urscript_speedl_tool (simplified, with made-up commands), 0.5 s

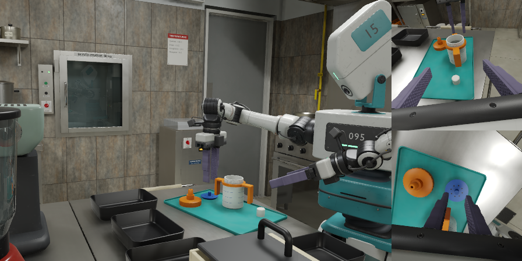R 61 327 1237, 0 100 0, 62 0 78, 36. L 275 276 1040, -71 43 56, 62 0 78, 112. Base. Camera 407, 0 13 99, 100 -3 0

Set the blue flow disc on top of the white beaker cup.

right: speedl(in_tool([0.000, 0.000, 0.035, 0.00, 0.00, 0.00]), a=5)
right: rq_move(184)
left: speedl(in_tool([0.000, 0.000, 0.000, 0.00, 0.00, 0.00]), a=5)
left: rq_move(32)
set_base([0.000, 0.000, 0.000])
